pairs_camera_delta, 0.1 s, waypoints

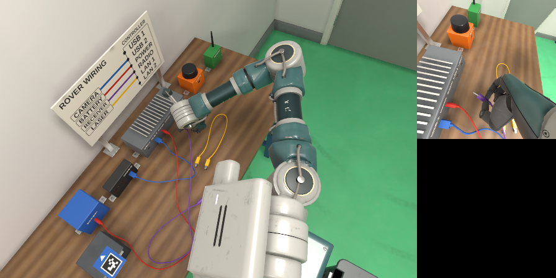R -89 -39 1042, -40 47 78, 67 -43 60, 1, tips 19 35 107, 19 56 108, 7 46 63, -10 43 56, -22 42 51. Base. Camera 1804, -11 -47 -88

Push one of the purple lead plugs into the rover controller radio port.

position x=-1 y=+2 z=+37 rotation rx=-1.8 ry=-4.7 rz=-5.4 grip=-1 thumb thumb_x=+1 thumb_y=+11 thumb_z=-5 index index_x=+3 index_y=-11 index_z=-7 middle middle_x=+0 middle_y=-1 middle_z=+0 ring ring_x=+0 ring_y=-1 ring_z=+0 little little_x=+0 little_y=+0 little_z=+0 | base forward=+0 left=+0 turn_left=+0.1
